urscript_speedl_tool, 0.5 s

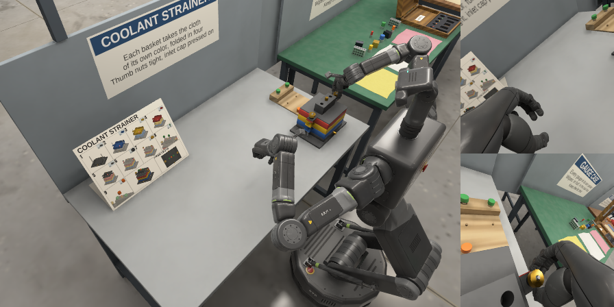R 525 1033 1299, 0 100 0, 8 0 100, 19, tips 3 29 123, 25 63 126, 4 63 124, -10 43 55, -22 42 50. L 149 1025 876, 7 100 6, 60 0 -80, 28, tips 15 -25 124, 24 -68 125, 6 -69 125, -10 -40 66, -22 -39 59. Base. Camera 1188, 0 75 66, 100 0 0

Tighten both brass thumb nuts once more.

speedl(in_tool([0.001, -0.001, 0.001, 0.00, 0.00, 0.00]), a=5) # right
rq_move(169) # right
set_thumb([0.017, -0.015, 0.002]) # right
set_index([-0.001, 0.013, 0.000]) # right
set_middle([0.001, 0.020, 0.002]) # right
set_ring([0.000, -0.003, 0.008]) # right
set_little([-0.002, 0.000, 0.005]) # right
speedl(in_tool([-0.001, 0.000, 0.000, 0.00, 0.00, 0.00]), a=5) # left
rq_move(179) # left
set_thumb([0.000, 0.000, 0.000]) # left
set_index([0.000, 0.000, 0.000]) # left
set_middle([0.000, 0.000, 0.000]) # left
set_ring([0.000, 0.000, 0.000]) # left
set_little([0.000, 0.000, 0.000]) # left
set_base([0.000, 0.000, 0.000])
